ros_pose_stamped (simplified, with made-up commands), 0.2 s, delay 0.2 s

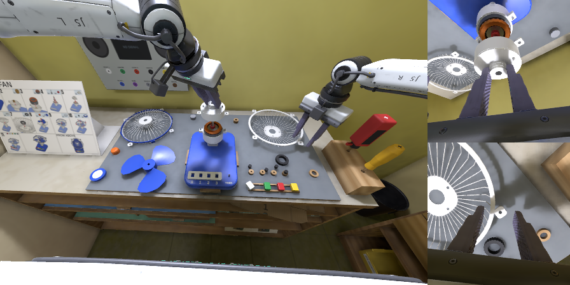R 540 -332 74, 0 0 -100, -79 -61 0, 50. L 543 23 229, 45 -27 -85, 50 87 -1, 27. Camera 148 3 489, 65 3 -76, 4 -100 0
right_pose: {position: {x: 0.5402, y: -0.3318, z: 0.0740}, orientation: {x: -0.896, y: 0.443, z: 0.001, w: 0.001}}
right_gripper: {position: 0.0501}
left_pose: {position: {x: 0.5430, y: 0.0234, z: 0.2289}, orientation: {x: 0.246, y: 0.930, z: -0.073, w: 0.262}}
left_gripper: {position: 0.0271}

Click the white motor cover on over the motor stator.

right_pose: {position: {x: 0.5408, y: -0.3323, z: 0.0572}, orientation: {x: -0.896, y: 0.443, z: 0.000, w: 0.002}}
left_pose: {position: {x: 0.5421, y: 0.0233, z: 0.1869}, orientation: {x: 0.246, y: 0.930, z: -0.073, w: 0.262}}
left_gripper: {position: 0.0002}
